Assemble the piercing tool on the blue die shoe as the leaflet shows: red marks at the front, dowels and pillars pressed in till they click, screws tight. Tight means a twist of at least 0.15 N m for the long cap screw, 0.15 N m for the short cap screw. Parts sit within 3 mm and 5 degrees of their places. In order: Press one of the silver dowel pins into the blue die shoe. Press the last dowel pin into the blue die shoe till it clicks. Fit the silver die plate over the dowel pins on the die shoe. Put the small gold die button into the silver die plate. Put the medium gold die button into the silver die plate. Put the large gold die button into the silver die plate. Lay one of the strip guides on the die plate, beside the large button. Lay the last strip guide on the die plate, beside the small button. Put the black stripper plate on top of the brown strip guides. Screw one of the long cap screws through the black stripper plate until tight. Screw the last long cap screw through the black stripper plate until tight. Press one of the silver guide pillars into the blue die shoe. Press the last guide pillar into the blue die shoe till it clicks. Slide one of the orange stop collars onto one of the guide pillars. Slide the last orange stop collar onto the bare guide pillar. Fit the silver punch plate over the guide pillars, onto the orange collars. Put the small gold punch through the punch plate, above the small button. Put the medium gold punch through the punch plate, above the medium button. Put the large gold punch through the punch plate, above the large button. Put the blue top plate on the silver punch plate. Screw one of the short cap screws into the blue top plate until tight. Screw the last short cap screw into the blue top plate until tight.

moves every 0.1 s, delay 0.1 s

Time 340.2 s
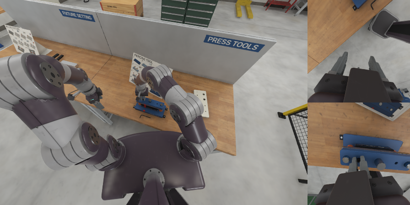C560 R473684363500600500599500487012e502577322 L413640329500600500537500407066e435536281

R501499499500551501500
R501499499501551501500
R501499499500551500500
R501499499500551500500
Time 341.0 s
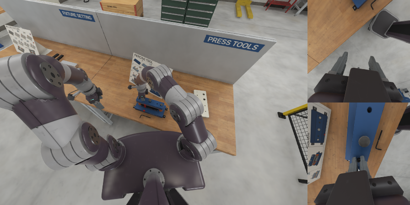C560 R473684363500600500493500400012e502577322 L413640329500600500537500407066e435536281

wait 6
R501500499
hold
hold
R501500499500523500500
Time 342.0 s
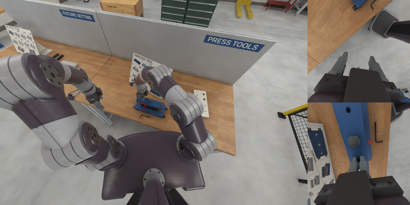C560 R473684363500600500467500406011e502577322 L413640329500600500537500407066e435536282

R501500499500542500500
R501500499500533500500
R501500499501513500500
R501500499501503500500
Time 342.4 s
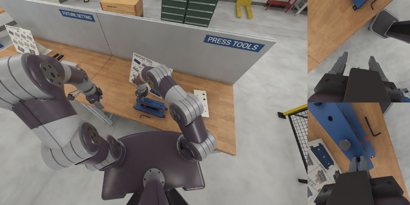C560 R473684363500600500434500425012e502577322 L413640329500600500537500407066e435536282

hold
R501500499500501500510
R501500499500501500508
hold
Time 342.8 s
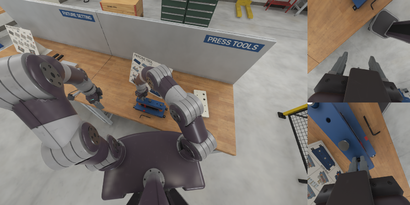C560 R473684363500600500432500426014e502577322 L413640329500600500537500407066e435536282

hold
R502497499500499500510
R503490498500498500500
R508481498500494500500
